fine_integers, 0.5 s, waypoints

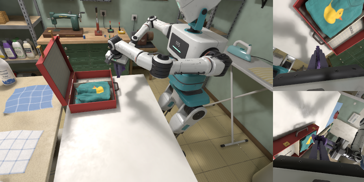R 449 -152 187, 52 78 -34, -15 48 87, 9. L 484 -97 154, -12 -33 -94, 83 -55 9, 10. Base. Camera 618 729 681, -24 -74 -63, -96 26 7
44942,-15222,18697,2007,21964,13617,893,48353,-9712,15358,25468,13391,-3837,1004,0,0,0

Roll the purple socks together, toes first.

44199,-16222,19149,2004,21969,13627,946,48354,-9684,15348,25470,13396,-3837,801,-5,2,0
